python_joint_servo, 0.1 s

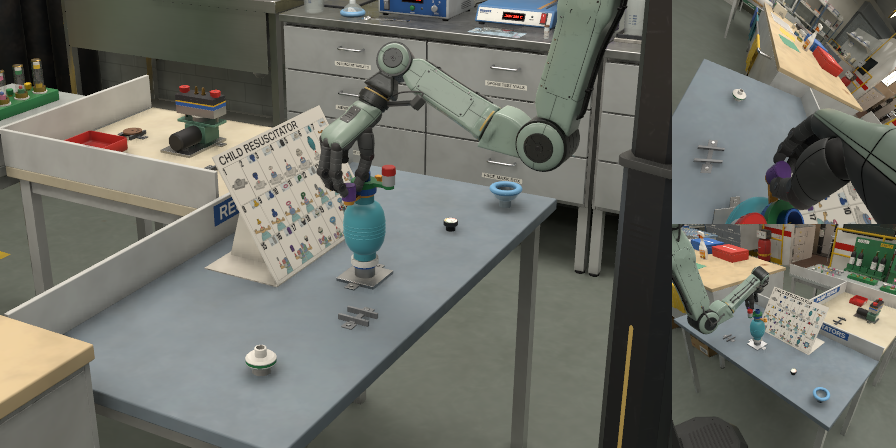R joints -16 6 110 32 -95 -51, 476 235 230, 0 0 -100, 24 97 0, 18, tips 19 39 148, 31 76 150, 7 75 149, -13 48 75. Torso joints 771. Base. Camera -982 1617 994, 68 -62 -39, -68 -73 -2
arm.servo_j([-0.280, 0.098, 1.926, 0.551, -1.652, -0.895])
arm.gripper.move(0.018)
arm.move_thumb(0.019, 0.039, 0.148)
arm.move_index(0.031, 0.076, 0.150)
arm.move_middle(0.007, 0.075, 0.149)
arm.move_ring(-0.013, 0.048, 0.075)
torso.move(0.771)
base.move(0.000, 0.000, 0.000)

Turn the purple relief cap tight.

arm.servo_j([-0.326, 0.029, 2.008, 0.415, -1.531, -0.638])
arm.gripper.move(0.003)
arm.move_thumb(0.023, 0.063, 0.140)
arm.move_index(0.029, 0.062, 0.146)
arm.move_middle(0.007, 0.065, 0.145)
arm.move_ring(-0.013, 0.048, 0.072)
